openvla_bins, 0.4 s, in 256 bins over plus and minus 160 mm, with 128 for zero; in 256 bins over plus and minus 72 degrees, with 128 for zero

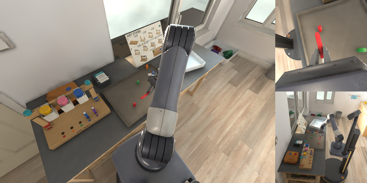R 80 7 853, -46 71 53, -61 -69 40, 16. Base. Camera 784, 0 -60 -80

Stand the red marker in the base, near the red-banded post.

64 135 83 163 120 115 18 128 128 128
